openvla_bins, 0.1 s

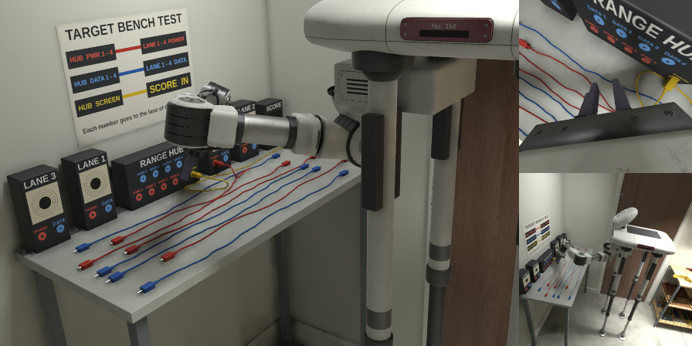R -199 1 1505, -39 87 30, -7 -35 93, 25. Base. Camera 1450, -7 -93 -35

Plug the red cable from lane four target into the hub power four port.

117 134 114 128 114 123 58 128 128 128
